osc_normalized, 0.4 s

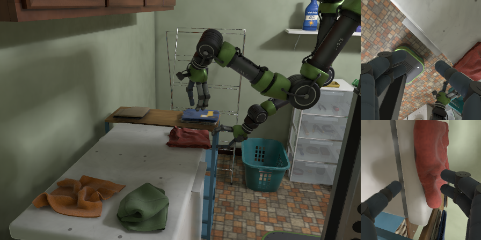R 520 -94 865, 93 11 -35, 34 4 94, 55, tips 0 -36 145, 12 36 146, -12 36 146. L 585 240 1151, 0 0 -100, 63 -78 0, 40, tips 0 29 145, 12 -28 147, -12 -28 147. Base. Camera 446 1292 1496, 17 -92 -36, -98 -19 2

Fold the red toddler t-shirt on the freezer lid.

[0.061, 0.011, -0.005, 0.000, 0.000, 0.000, 0.13, 0.000, 0.000, 0.000, 0.000, 0.000, 0.000, 0.000, 0.000, 0.000, 0.000, 0.000, 0.000, 0.000, 0.000, 0.000, 0.36, 0.000, 0.000, 0.000, 0.000, 0.000, 0.000, 0.000, 0.000, 0.000, 0.000, 0.000, 0.000]
